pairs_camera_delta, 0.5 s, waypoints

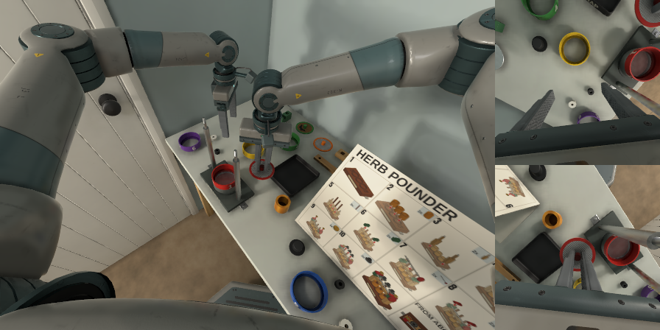R 46 3 627, 0 61 79, -98 -15 11, 14. L -67 -154 743, 0 62 78, -19 77 -61, 106. Base. Head 8 52. Camera 623, 0 -61 -79

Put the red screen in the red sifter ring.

R: position x=-120 y=-6 z=+5 rotation rx=+0.4 ry=+0.2 rz=+0.5 grip=-5 | L: position x=+0 y=-15 z=+31 rotation rx=+0.8 ry=+0.0 rz=+0.0 | base forward=+0 left=+0 turn_left=+0.0
